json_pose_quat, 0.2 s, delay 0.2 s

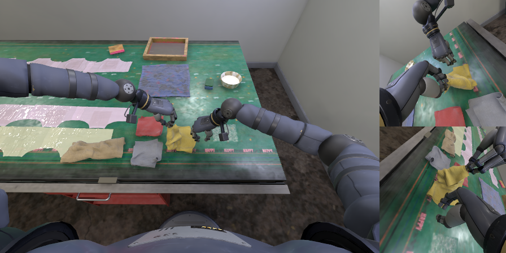R 477 -56 896, -1 -9 -100, 17 98 -9, 20, tips 15 29 124, 23 64 126, 6 64 126, -10 40 66, -21 40 60. L 503 93 973, 1 -7 -100, -17 98 -7, 0, tips 17 -43 122, 24 -54 125, 7 -53 124, -10 -43 56, -22 -42 51. Base. Head 0 55. Camera 122 0 1499, 57 0 -82, 0 -100 0
{"right": {"position": [0.477, -0.056, 0.896], "rotation": [0.003, -0.087, -0.995, 0.047], "gripper": 0.020, "thumb": [0.015, 0.029, 0.124], "index": [0.023, 0.064, 0.126], "middle": [0.006, 0.064, 0.126], "ring": [-0.010, 0.040, 0.066], "little": [-0.021, 0.040, 0.060]}, "left": {"position": [0.503, 0.093, 0.973], "rotation": [0.001, -0.085, 0.996, -0.033], "gripper": 0.000, "thumb": [0.017, -0.043, 0.122], "index": [0.024, -0.054, 0.125], "middle": [0.007, -0.053, 0.124], "ring": [-0.010, -0.043, 0.056], "little": [-0.022, -0.042, 0.051]}, "base": [0.000, 0.000, 0.000], "head": [0.001, 0.960]}

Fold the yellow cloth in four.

{"right": {"position": [0.479, -0.046, 0.879], "rotation": [0.003, -0.087, -0.995, 0.043]}, "left": {"thumb": [0.018, -0.057, 0.116], "index": [0.022, -0.045, 0.121], "middle": [0.005, -0.046, 0.120], "ring": [-0.010, -0.043, 0.055]}}
